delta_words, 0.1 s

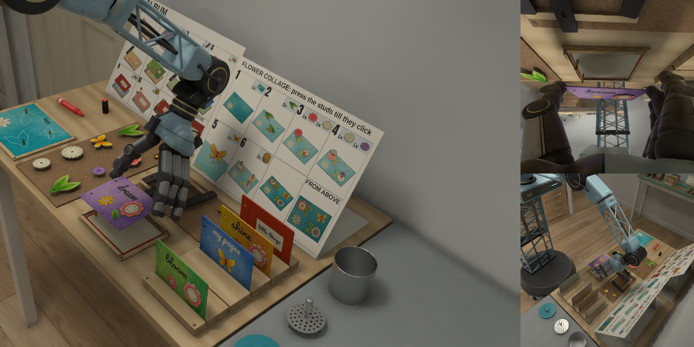R -180 759 961, -42 78 -46, 70 -5 -71, 142, tips 0 -84 176, 30 95 176, 0 81 179, -30 95 176. Base. Camera 1666, 6 59 81, 100 -10 0

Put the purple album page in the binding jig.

R right 1 down 5 tipaway 0 close 15t500513503i500500500m500479504r500500500 B500500500
